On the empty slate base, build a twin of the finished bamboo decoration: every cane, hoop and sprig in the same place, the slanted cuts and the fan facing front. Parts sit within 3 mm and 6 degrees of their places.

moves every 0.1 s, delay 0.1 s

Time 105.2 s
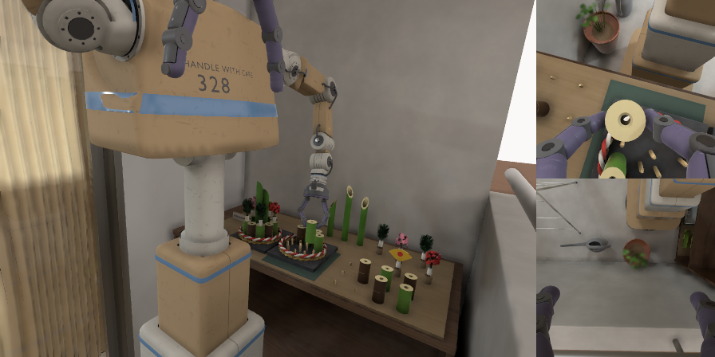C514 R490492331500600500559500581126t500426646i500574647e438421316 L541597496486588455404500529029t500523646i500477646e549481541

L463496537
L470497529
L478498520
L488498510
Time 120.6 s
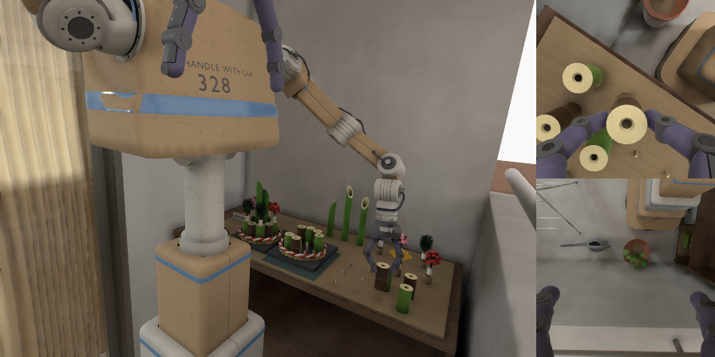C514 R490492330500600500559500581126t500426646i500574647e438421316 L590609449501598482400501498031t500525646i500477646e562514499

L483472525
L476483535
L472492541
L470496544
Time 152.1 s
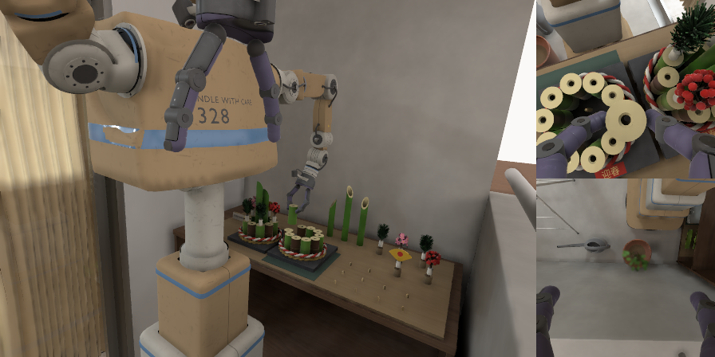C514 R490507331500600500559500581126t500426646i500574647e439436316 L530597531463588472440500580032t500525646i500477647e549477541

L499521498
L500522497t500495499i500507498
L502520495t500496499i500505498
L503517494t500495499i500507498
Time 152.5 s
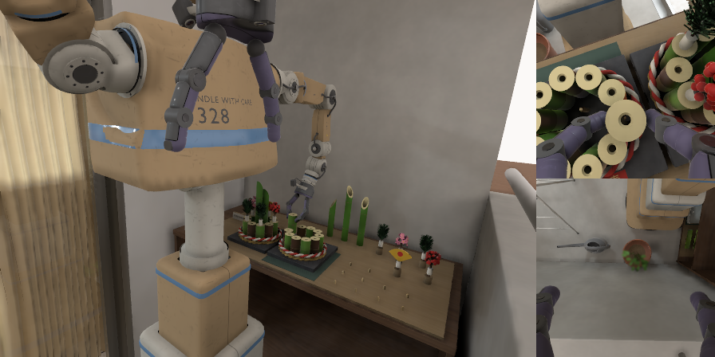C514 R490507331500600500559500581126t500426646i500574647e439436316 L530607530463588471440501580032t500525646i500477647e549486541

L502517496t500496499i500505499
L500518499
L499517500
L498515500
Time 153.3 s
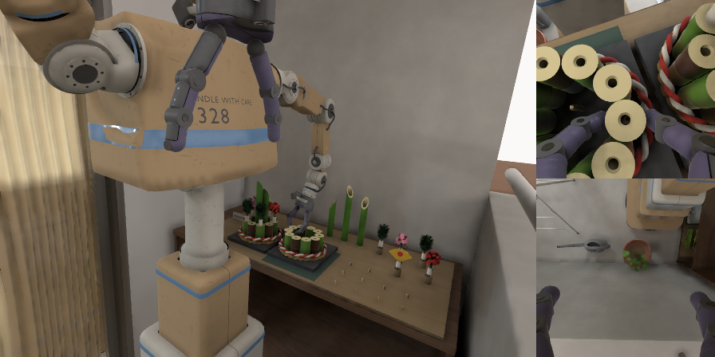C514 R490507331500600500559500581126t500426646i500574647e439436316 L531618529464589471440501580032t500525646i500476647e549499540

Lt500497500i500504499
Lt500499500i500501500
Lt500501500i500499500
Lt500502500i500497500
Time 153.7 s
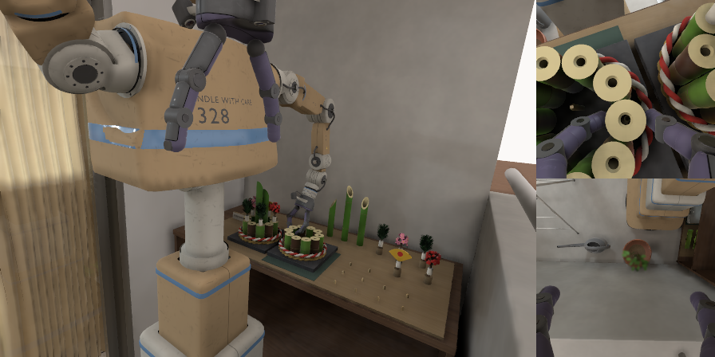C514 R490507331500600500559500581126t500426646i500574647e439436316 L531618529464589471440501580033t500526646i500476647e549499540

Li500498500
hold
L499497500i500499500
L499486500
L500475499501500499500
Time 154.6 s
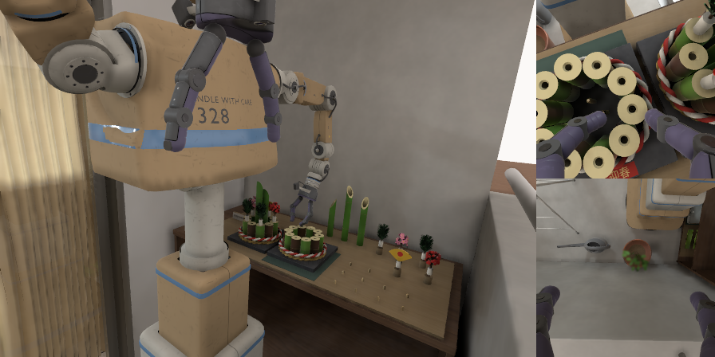C514 R490507331500600500559500581126t500426646i500574647e439436316 L536606529468591475441501581037t500527646i500473647e550485541

L551486495510506486500
L553489495510506485500
L553495495510506485500
L553502496510506484500
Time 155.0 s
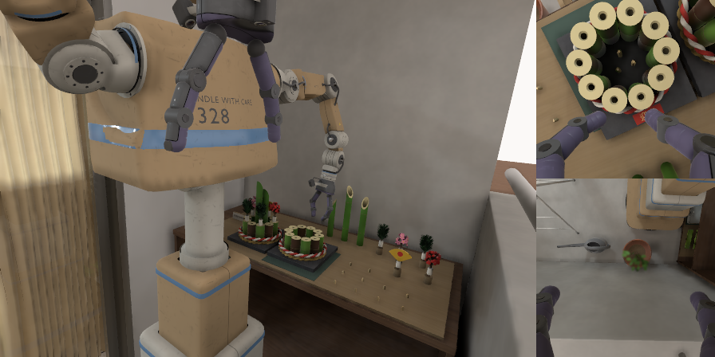C514 R491507331500600500559500581126t500426646i500574647e439436316 L557600527485598490448501586038t500527646i500473647e550478541

L553508495510506484500
L551511495509506484500
L550515496508506484500
L549519496508506484500
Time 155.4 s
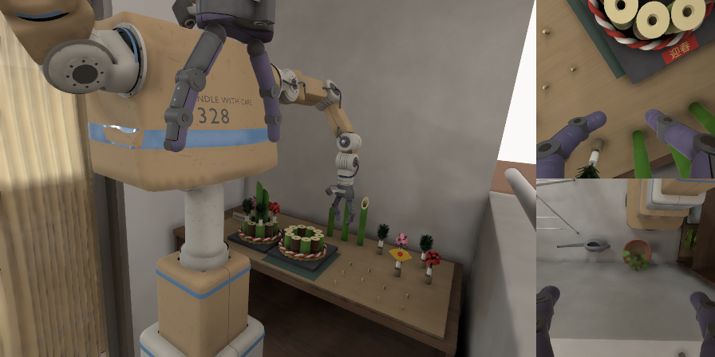C514 R491507331500600500559500581126t500426646i500574647e438436316 L581604525508600503457500590038t500527646i500473647e552486539

L547521496508506484500
L543521496507505485500
L533516496505504488500
L523512497504503491500
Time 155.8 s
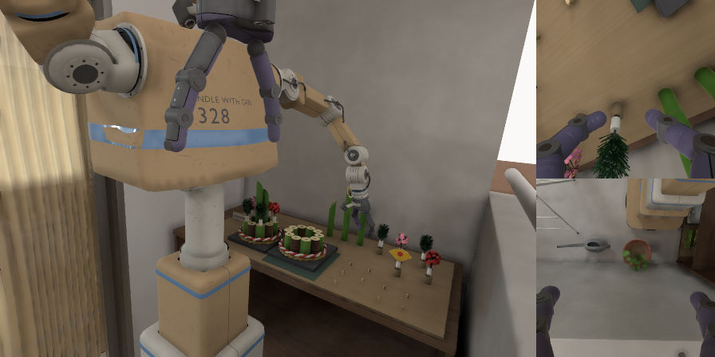C514 R491507331500600500559500581126t500426646i500574647e438436316 L603612523530595511465500594038t500527646i500473647e554501535

L511506499502502494500
hold
L498499500500500499500
hold
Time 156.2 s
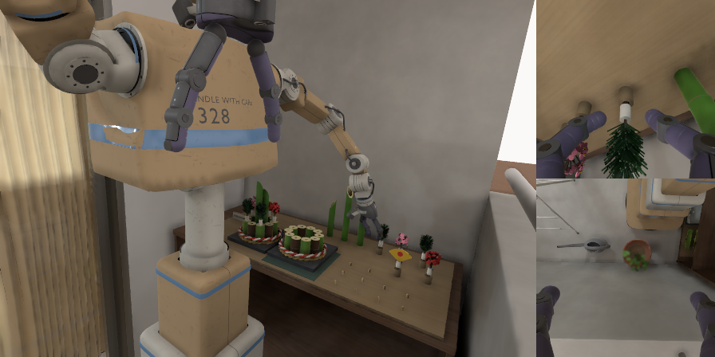C514 R490507331500600500559500581126t500426646i500574647e438436315 L610616522538591513467500595038t500527646i500473647e555506533

L499500500t500495500i500506500
L505505501
L512510504t500495500i500506500
L517513506t500495500i500506500
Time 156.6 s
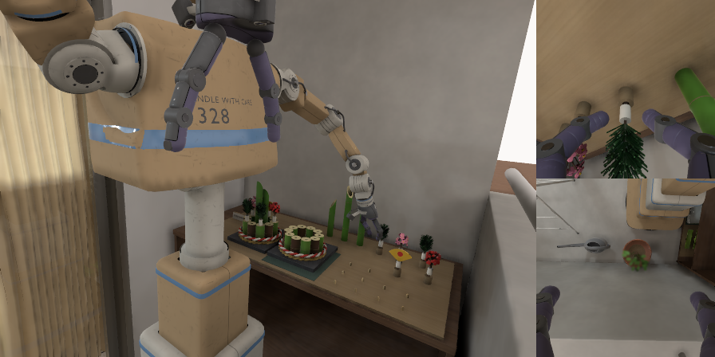C514 R490507331500600500559500581126t500426646i500574647e438436316 L611617522538591513467500595030t500524646i500477647e555508532

L518515507t500495500i500506500
L514511505t500495500i500506500
L508507503t500495500i500506500
L503502502t500495500i500506500
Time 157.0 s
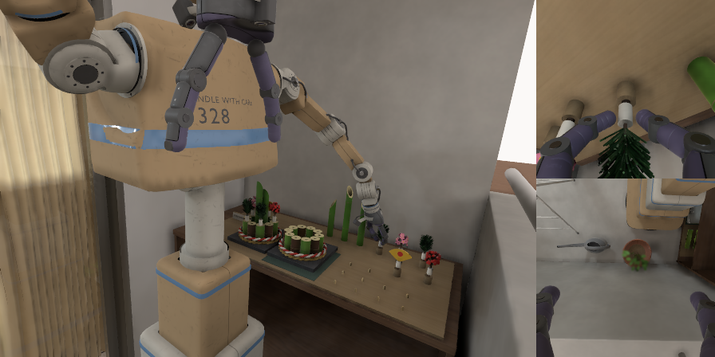C514 R491507331500600500559500581126t500426646i500574647e438436316 L618624525538592513467500594017t500518646i500484647e556516525

L500499501t500495500i500506500
Lt500497499i500505498
Lt500494497i500510495
Lt500491496i500514493
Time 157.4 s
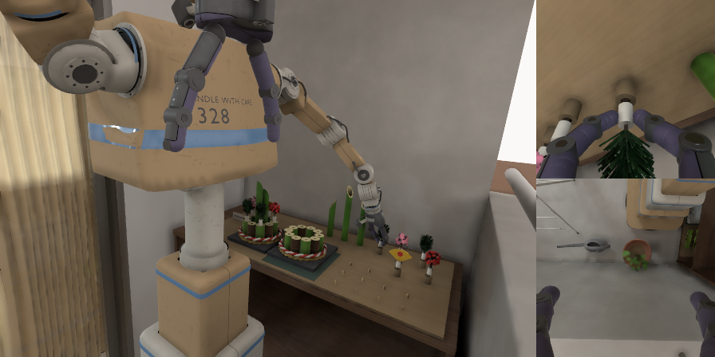C514 R490507331500600500559500581126t500426646i500574647e438436316 L619625525538592513467500595012t500515647i500486648e556518524

hold
Lt500491496i500514494
L499496500
L499490500
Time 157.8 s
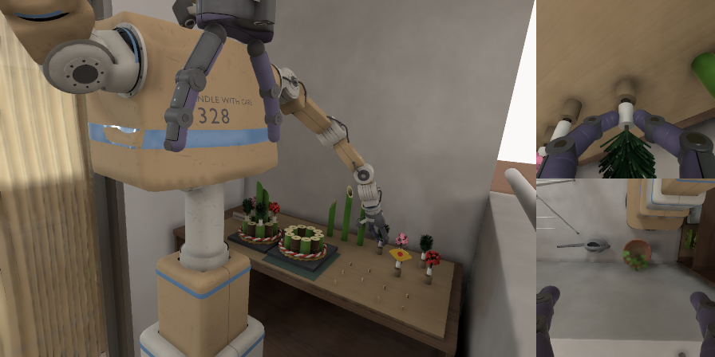C514 R490507331500600500559500581126t500426646i500574647e438436316 L620624525538591513467500594010t500515646i500487647e556518524

L499482499
L498478499
L496477500500501500500
L489475498500505500500
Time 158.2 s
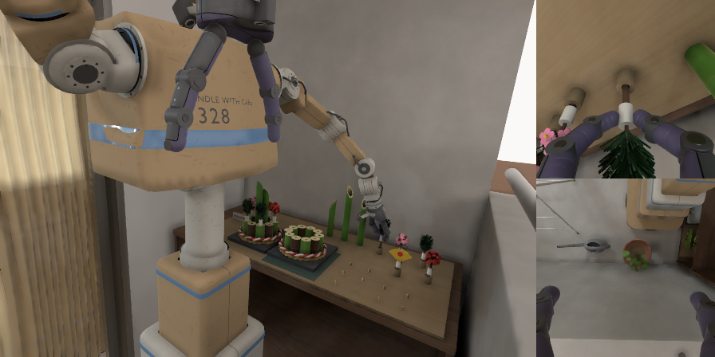C514 R490507331500600500559500581126t500426646i500574647e438436316 L620618525538591513467500594010t500514646i500487647e556513527

L480474495500510500500
L471478493500515500500
L465483492500518500500
L461484491499519501500
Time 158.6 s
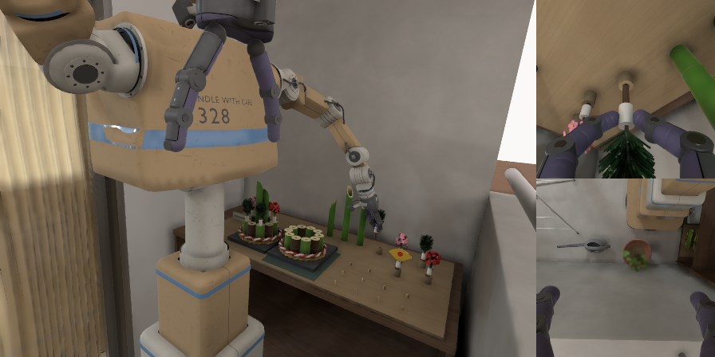C514 R490507331500600500559500581126t500426646i500574647e438436316 L610608523541591508484499599010t500514646i500487647e554500535

L461484491499520501500
L461484491499520500500
L462484491499520500500
L462485492499520500500
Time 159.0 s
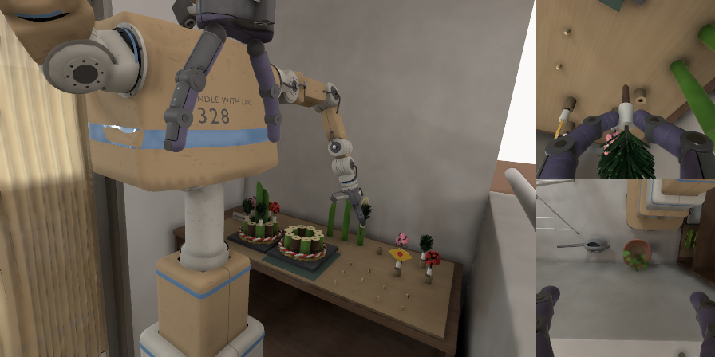C514 R490507331500600500559500581126t500426646i500574647e438436316 L594602519540591495512499599010t500514646i500487647e551487540

L463486492500520500500
L465488493500520500500
L466489493499520500500
L468491494499520500500
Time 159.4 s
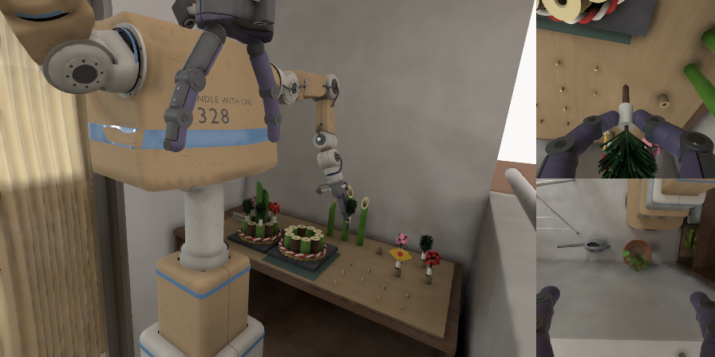C514 R490507331500600500559500581126t500426646i500574647e439436316 L577596516536592483544500590010t500514646i500487647e550477540

L469493495499520500500e496495502
L470494496499519500500
L471495495500519500500
L471496496500520500500
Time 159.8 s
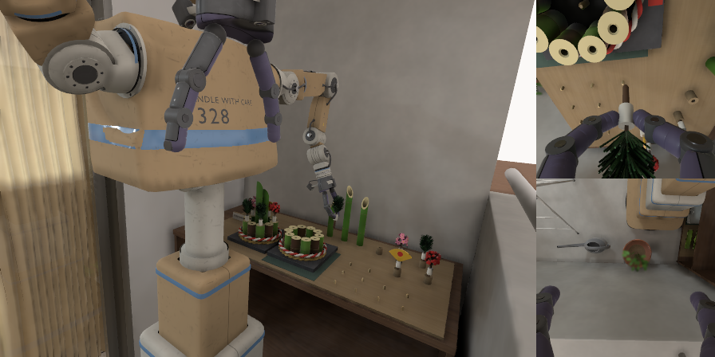C514 R490507331500600500559500581126t500426646i500574647e439436316 L566594514530592474566500575010t500514646i500487647e549475541

L472497496499520500500
L473498497499520500500
L474499497500519500500
L475499498500519500500
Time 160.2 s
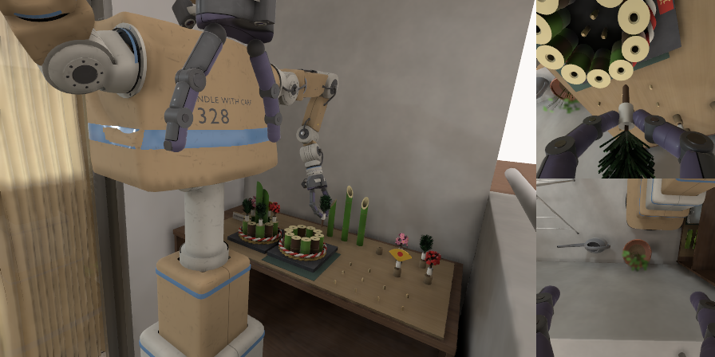C514 R490507331500600500559500581126t500426646i500574647e439436316 L554594513521591466585500553010t500514646i500487647e549475541

L475500498500520500500
L475501498500519500500
L476502498500519500500
L477502499500519500500
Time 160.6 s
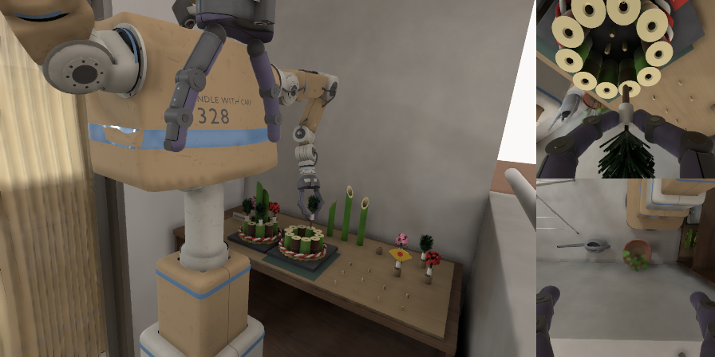C514 R490507331500600500559500581126t500426646i500574647e439436316 L544594512511591461596500526010t500514646i500487647e550476541

L478502499500520500500
L478503499500519501500
L478504499500519501500
L479504500500519500500
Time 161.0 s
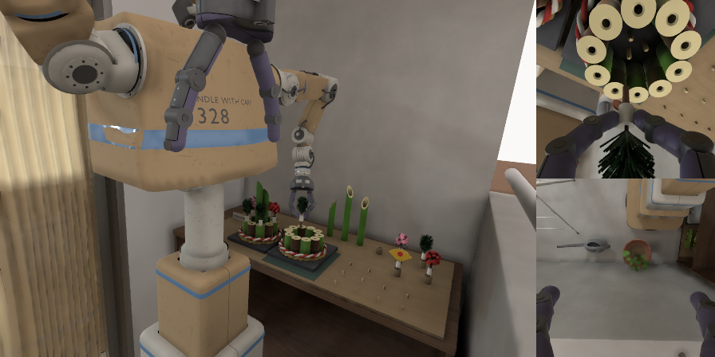C514 R490507331500600500559500581126t500426646i500574647e439436316 L533596512497591460600501494010t500514646i500487647e550478541

L481503500500518500500
L485502499500514500500
L488502499500510500500
L493501500
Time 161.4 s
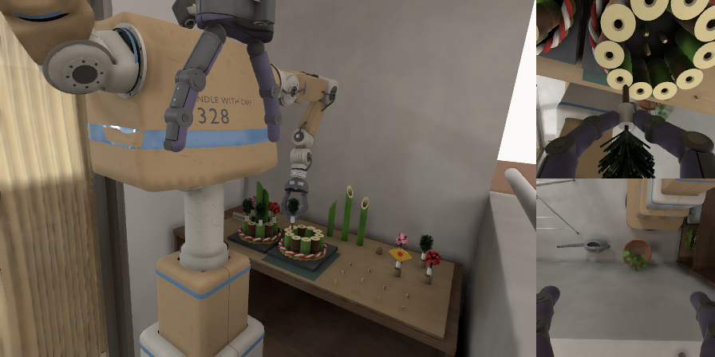C514 R490507331500600500559500581126t500426646i500574647e439436316 L527598512489591461596500474010t500514646i500487647e550480541

L497499500
L498498500500500500500
hold
L499499500
L499503501497500501500
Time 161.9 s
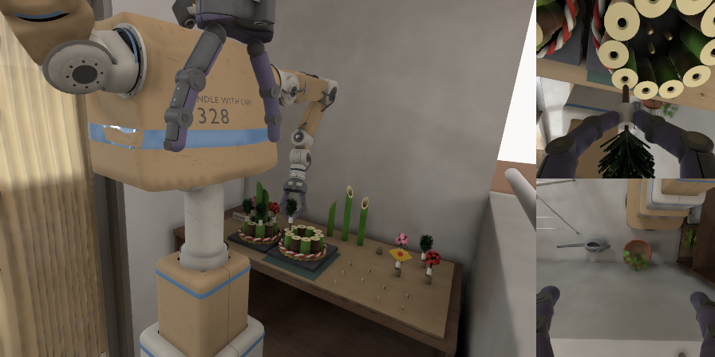C514 R490507331500600500559500581126t500426646i500574647e439436316 L526598512488591461596500471010t500514646i500487647e550480541

L498508503494500502500
L498515503
L498520501
L499522499
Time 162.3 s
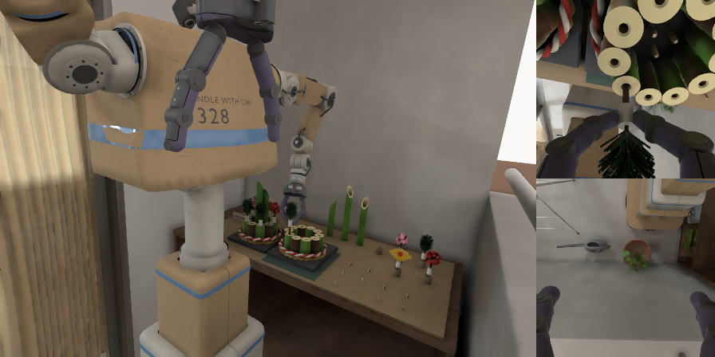C514 R490507331500600500559500581126t500426646i500574647e439436316 L526603513486589456596501471010t500514646i500487647e549485542

L499519499
L499511500
hold
hold
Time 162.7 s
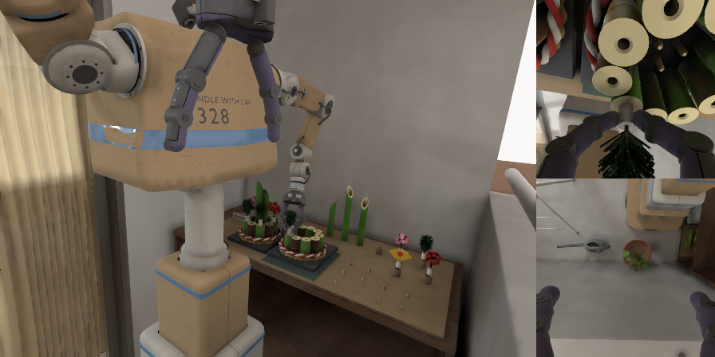C514 R490507331500600500559500581126t500426646i500574647e439436316 L526610513486589456596501471010t500514646i500487647e547493542

hold
Lt500495499i500507498
Lt500499500i500501500
Lt500502500i500498500
Lt500504500i500496500
L499499500499500500500t500511499i500489499
Lt500519499i500480499
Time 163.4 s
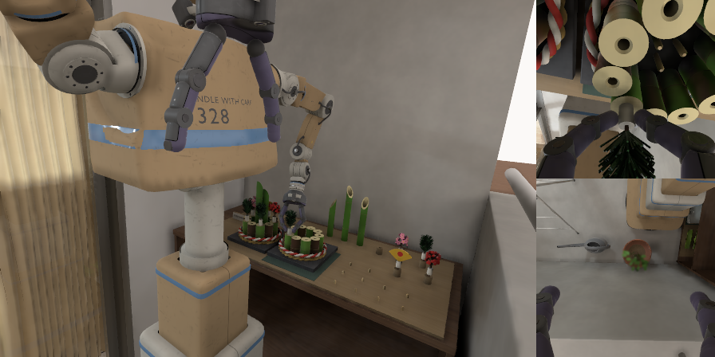C514 R490507331500600500559500581126t500426646i500574647e439436316 L526610513486589456596501471015t500517646i500485647e547493542

Lt500514500i500484500
hold
hold
hold
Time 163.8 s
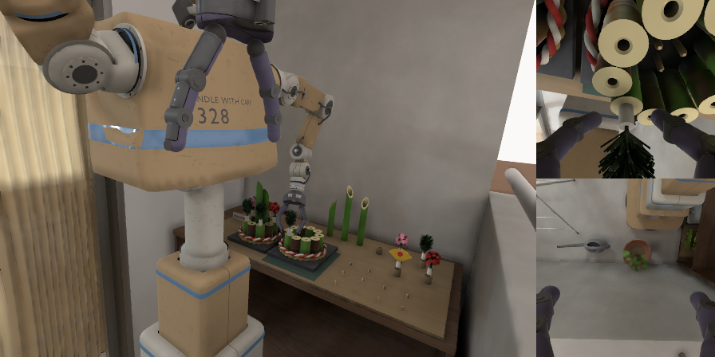C514 R490507331500600500559500581126t500426646i500574647e439436316 L526610513486589456596501471049t500534646i500468647e547493542

L500495504
L502488512
L505481519501500499500
L509477524502500499500
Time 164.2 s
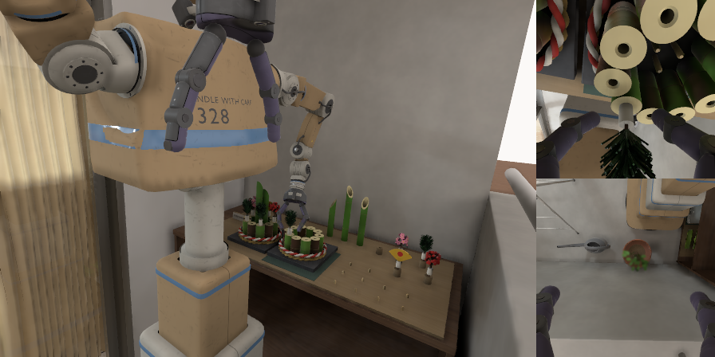C514 R490507331500600500559500581126t500426646i500574647e439436316 L527607517486589456596500471051t500534646i500467647e548488542

L517476524505499499500
L529476522510497498500
L537477518514495497500
L541477517516495496500
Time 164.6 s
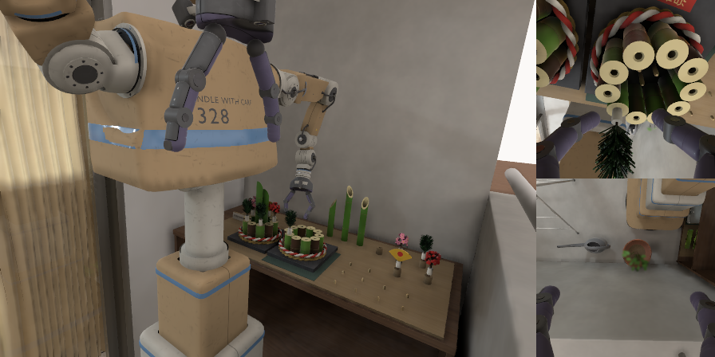C514 R490507331500600500559500581126t500426646i500574647e439436316 L538598527490594466597501474051t500534646i500467647e551474540

L541478517516496496500
L542478518517495497500
L542477518517495497500
L543477518517495497500
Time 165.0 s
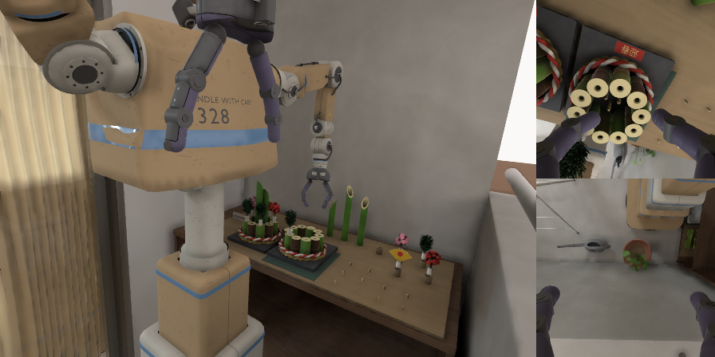C514 R490508331500600500559500581126t500426646i500574647e439436316 L554590533497599486598501481051t500534646i500467647e552464536

L543478517517495498500
L543478517518495498500
L542478517517495498500
L540479516516496499500
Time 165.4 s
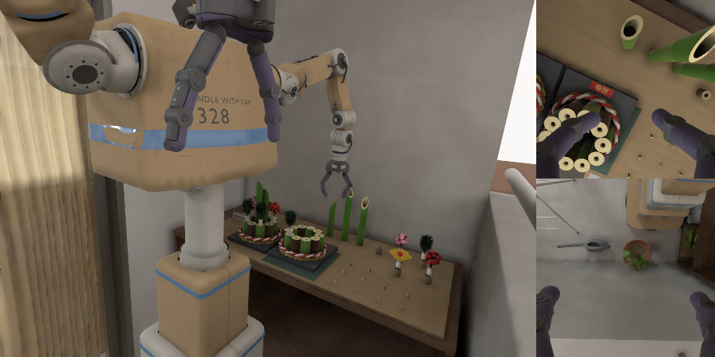C514 R490507331500600500559500581126t500426646i500574647e439436316 L574580541501599512599500488051t500534646i500467647e554457531

L534481514515496499500
L525486511511497499500
L514491506507498500500
L504496502
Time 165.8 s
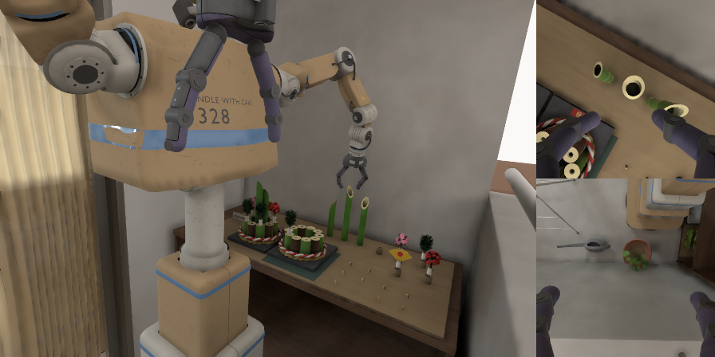C514 R491507331500600500559500581126t500426646i500574647e438436316 L590573548502595531600500494051t500534646i500467647e559458526

hold
L498498500
hold
L499504502t500495500i500505500
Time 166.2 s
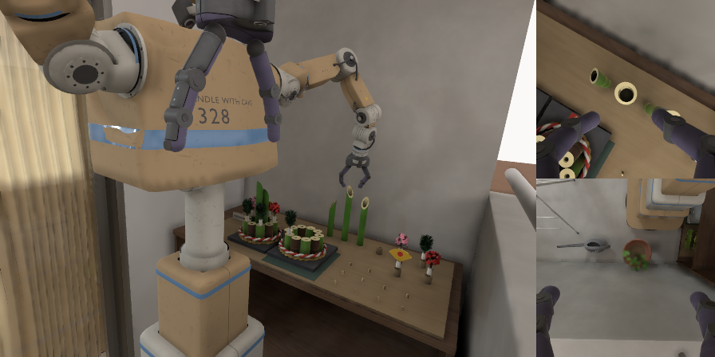C514 R490507331500600500559500581126t500426646i500574647e438436316 L591572548501594534600500495051t500534646i500467647e560459525

L499515506
L499524510t500495500i500505500
L499529512t500495500i500505500
L498527511t500495500i500505500
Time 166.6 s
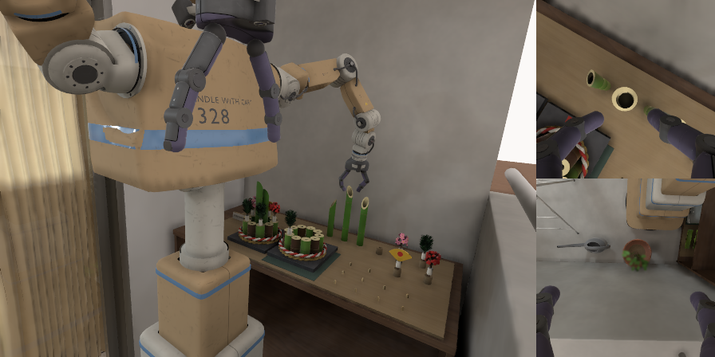C514 R490507331500600500559500581126t500426646i500574647e438436316 L591579551501594534600501495042t500529646i500471647e561465527

L498519508t500495500i500505500
L498510504t500495500i500505500
L498503501t500495500i500505500
Lt500495500i500505500
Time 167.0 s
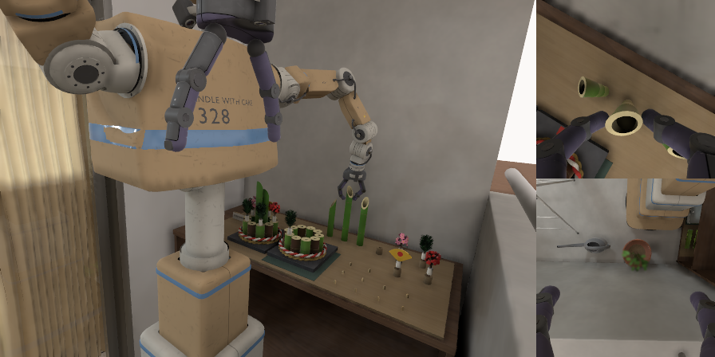C514 R490507331500600500559500581126t500426646i500574647e438436315 L591588554501594534600501495029t500523646i500477647e561475530

Lt500495500i500505500
Lt500496499i500506498
Lt500489495i500519492
Lt500481491i500529486
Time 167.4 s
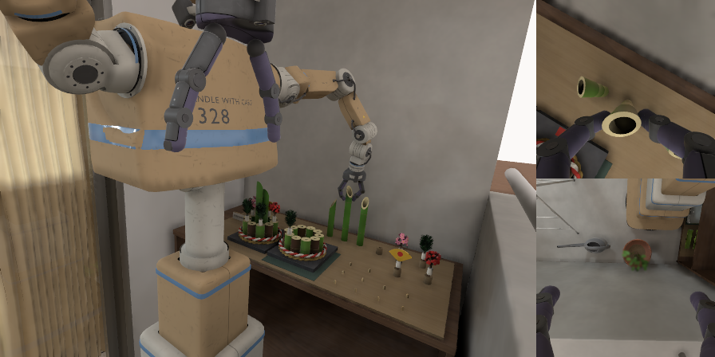C514 R490507331500600500559500581126t500426646i500574647e438436316 L591589554501594534600501495023t500519646i500480647e561475530

Lt500479490i500531485
L498493500t500479491
L498485499
L498479499
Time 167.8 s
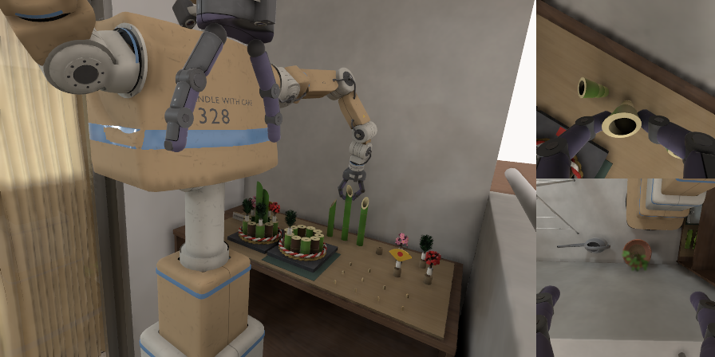C514 R491507331500600500559500581126t500426646i500574647e438436316 L591588554501594534600500495020t500518645i500481646e561474530

L499476500i500531485
L498474499500498500500
L496470499500494500500
L495472499500488500500
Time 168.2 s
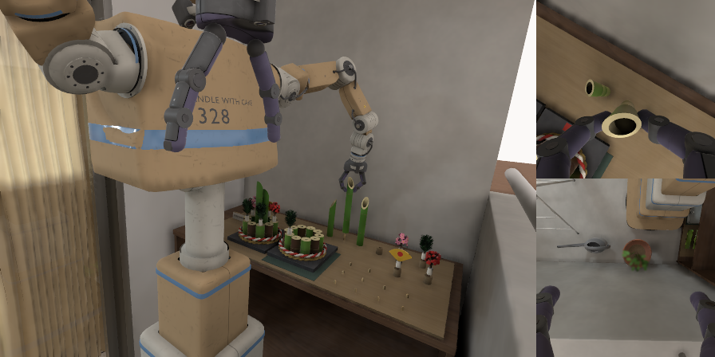C514 R490507331500600500559500581126t500426646i500574647e438436316 L591578554501594534600500497020t500518645i500481646e560466528

L495479498500484500500
L495487497500482501500
L495491497500480501500
L494493497500481500500
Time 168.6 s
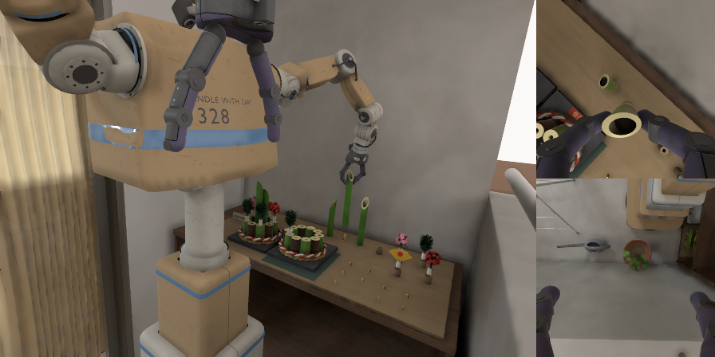C514 R490507331500600500559500581126t500426646i500574647e438436316 L590570553492594533598500522020t500518645i500481646e559460527

L494493497500481500500
L494492497500481500500
L494492498500481500500
L494493498500481500500
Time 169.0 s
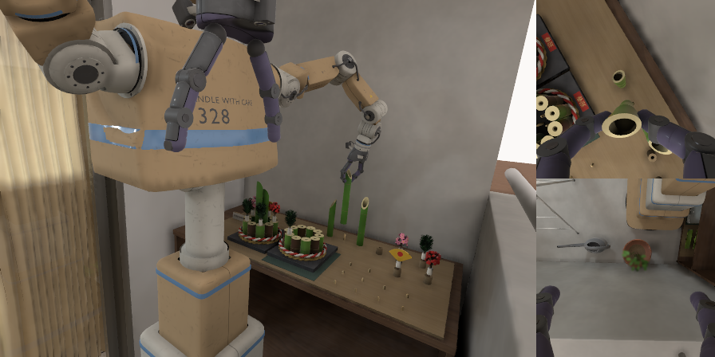C514 R490507331500600500559500581126t500426646i500574647e438436316 L587567552483594529586500551020t500518645i500481646e560462527

L494493497500481501500
L494493497500481501500
L494493497500481500500
L493493497501481500500
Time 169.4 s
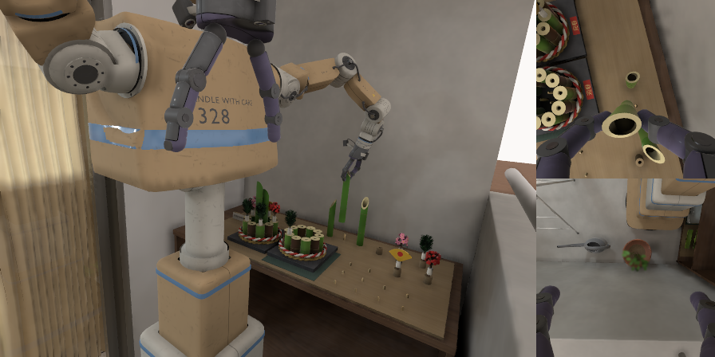C514 R491507331500600500559500581126t500426646i500574647e438436316 L585565551475594523567500574020t500518645i500481646e560463527

L492492496501481500500
L491493496500481500500
L491493495499481500500
L490493494500481500500
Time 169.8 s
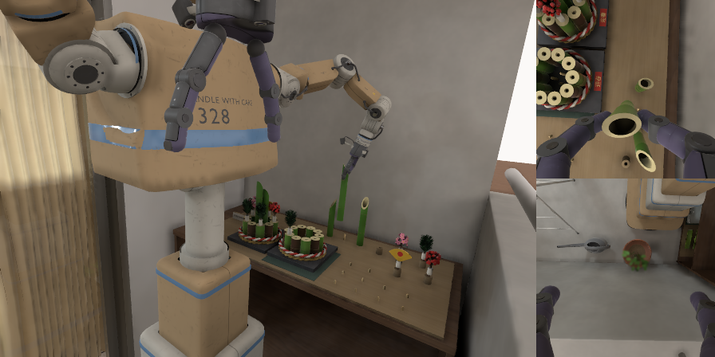C514 R490507331500600500559500581126t500426646i500574647e438436316 L583563549470594516547500589020t500518645i500481646e560464528

L488493493500481500500
L487493492500481500500
L485493491500481500500
L483494489500481501500
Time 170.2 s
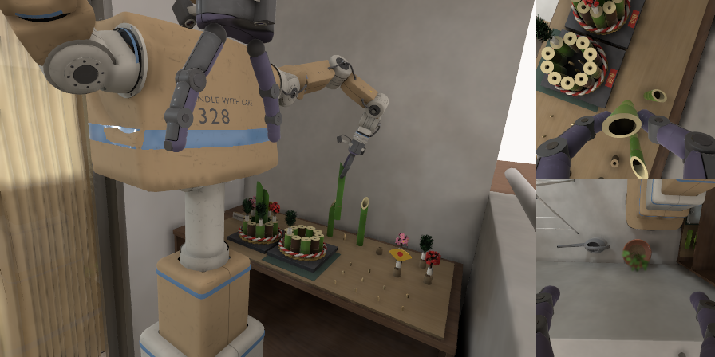C514 R490507331500600500559500581126t500426646i500574647e438436315 L578561546467594507519500598020t500518645i500481646e557464532

L482494488500481501500
L479494485500481500500
L476495483500481500500
L473495481500481500500
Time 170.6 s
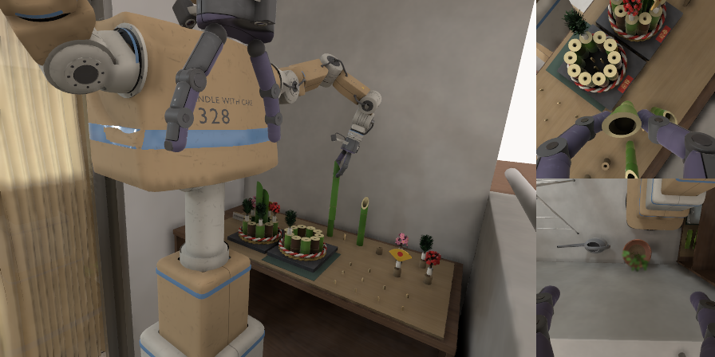C514 R491507331500600500559500581126t500426646i500574647e438436316 L571559540466594497491500600020t500518645i500481646e550462537

L470495477499481500500
L465496473499482500500
L460497468499482501500
L457497465499482501500
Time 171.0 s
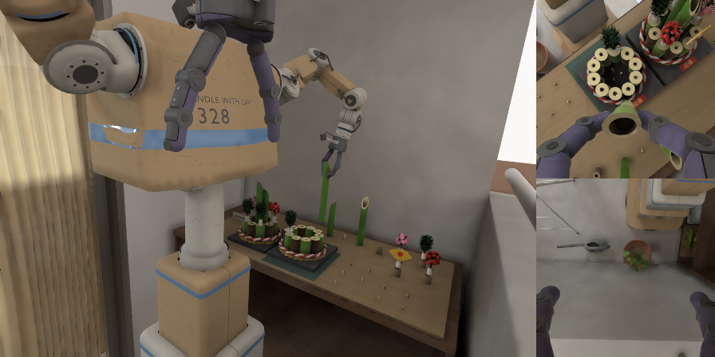C514 R490507331500600500559500581126t500426646i500574647e438436316 L557559530468594488463500593020t500518645i500481646e538457542

L458498466499483500500
L462498470499485500500
L472498477499490500500
L483498486499494500500
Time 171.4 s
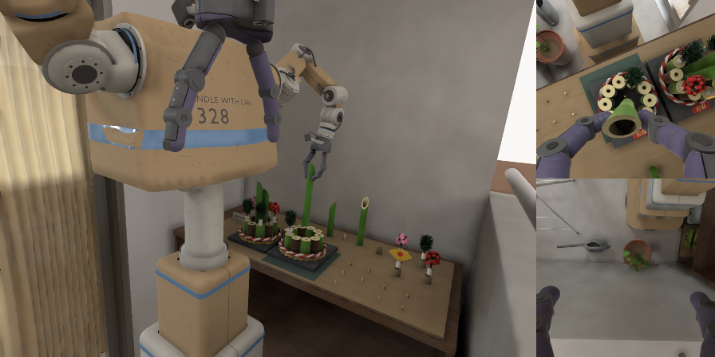C514 R490507331500600500559500581126t500426646i500574647e439436316 L540558516472594481443500582020t500518645i500481646e525453546

L492498494
L498498499500499500500
hold
hold
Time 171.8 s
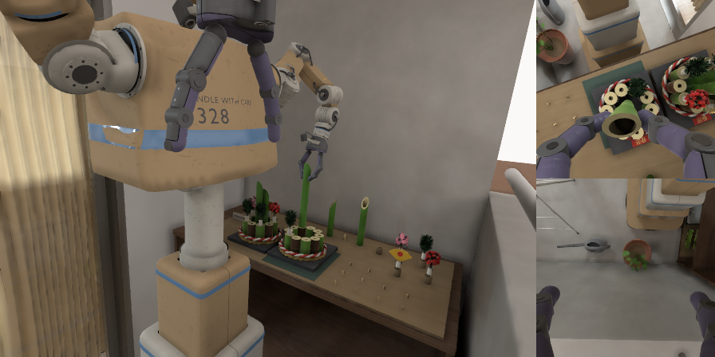C514 R491507331500600500559500581126t500426646i500574647e439436316 L538558514473594479439500580020t500518645i500481646e522453546

L497509500499500500500
L497521500
L499526500499500499500
L499526500
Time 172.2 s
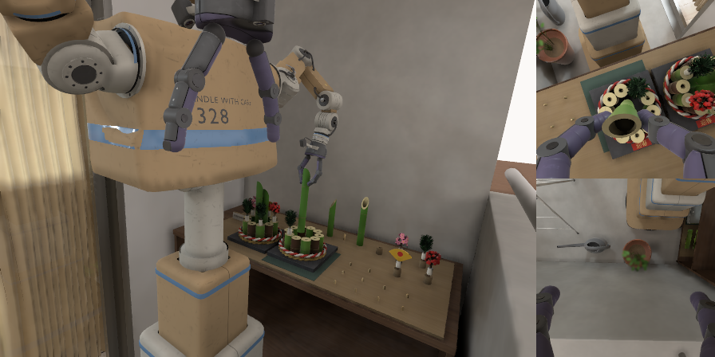C514 R490507331500600500559500581126t500426646i500574647e439436316 L537566514473594478439501579020t500518645i500481646e526457547

L498524500
L498521500
L498519499
L498520499
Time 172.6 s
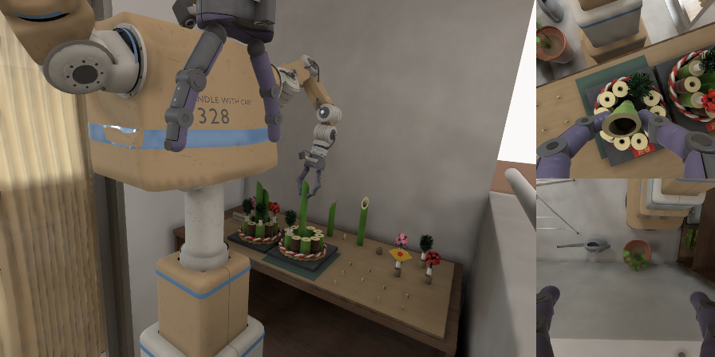C514 R490507331500600500559500581126t500426646i500574647e439436316 L537577514473594478439501580020t500518645i500481646e532464548

L499520500
L499517500
L498510500
hold
